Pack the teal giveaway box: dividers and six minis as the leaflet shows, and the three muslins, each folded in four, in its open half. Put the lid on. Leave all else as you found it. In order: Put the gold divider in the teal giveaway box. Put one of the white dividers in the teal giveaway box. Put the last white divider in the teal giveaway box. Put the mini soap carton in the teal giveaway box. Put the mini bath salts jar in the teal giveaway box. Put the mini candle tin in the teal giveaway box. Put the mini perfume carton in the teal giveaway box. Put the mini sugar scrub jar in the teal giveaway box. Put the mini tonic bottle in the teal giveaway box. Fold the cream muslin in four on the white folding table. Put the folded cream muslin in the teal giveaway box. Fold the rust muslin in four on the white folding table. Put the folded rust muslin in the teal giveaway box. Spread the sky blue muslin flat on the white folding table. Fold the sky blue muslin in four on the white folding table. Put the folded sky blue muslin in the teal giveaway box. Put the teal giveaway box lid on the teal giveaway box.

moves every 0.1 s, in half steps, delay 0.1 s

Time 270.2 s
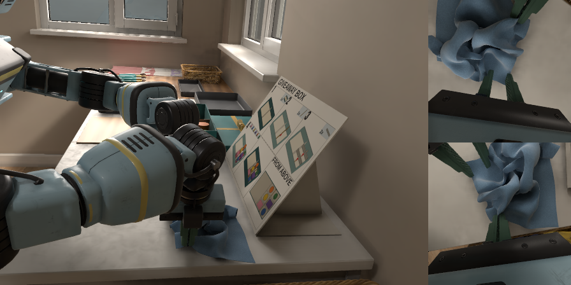C521 R494606401497597524599500513002e437557339 L485608427503600492406500466027e429556487

hold
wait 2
L500500500500500500503
hold
hold
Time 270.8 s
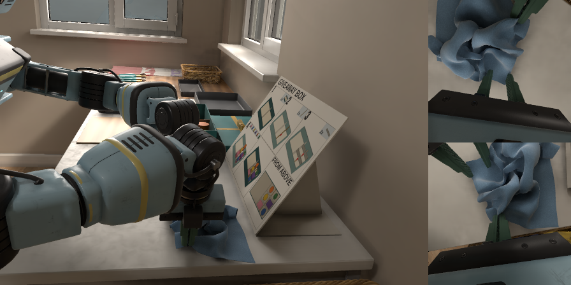C521 R494606401497597524599500513002e437557339 L485608427503600492406500466030e429556487

L500500500500500500497
L501502501
L500504503
L500506506
L500508506
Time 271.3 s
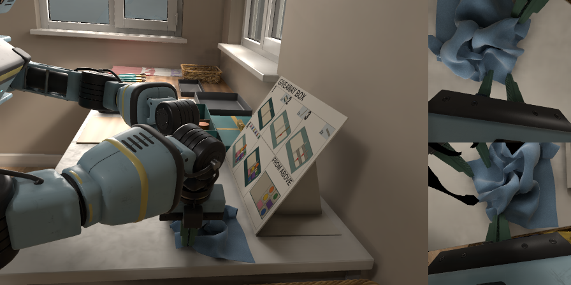C521 R494606401497597524599500513002e437557339 L485608428503600492406500466027e429556487

L500508503
L501506501501500499500
L500504503501500499503
hold
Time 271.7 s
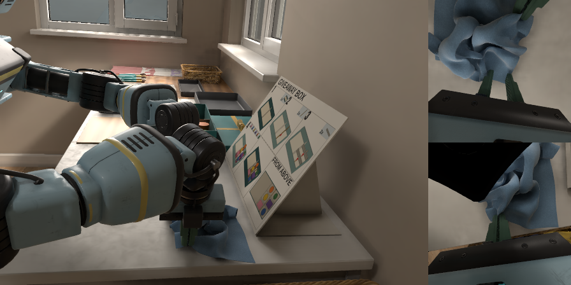C521 R494606401497597524599500513002e437557339 L485609428503600492406500466027e429557488

hold
hold
hold
hold
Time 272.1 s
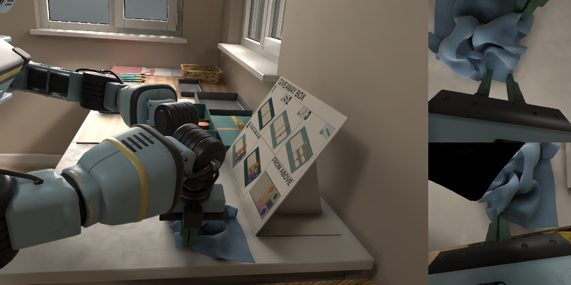C521 R494606401497597524599500513002e437557339 L485609429503600492406501466030e429557489

hold
L500504500500500500494
hold
L500504500500500500494
hold
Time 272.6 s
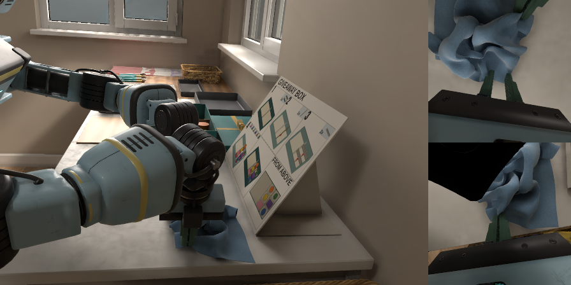C521 R494606402497597524599500513002e437557339 L485609429503600492406500466018e429557489

L501504501500500500494
hold
L501504501500500500496
hold
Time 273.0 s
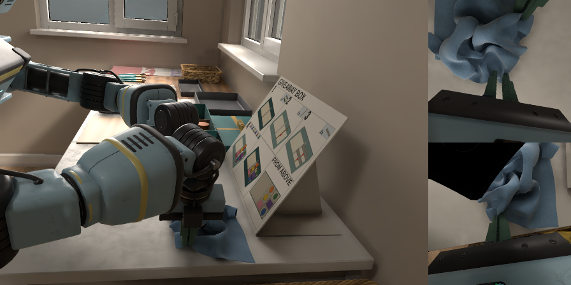C521 R494606401497597524599500513002e437557339 L485609429503600492406500466007e429557489

L500504500500500500497
hold
hold
hold
L500504500501500501497
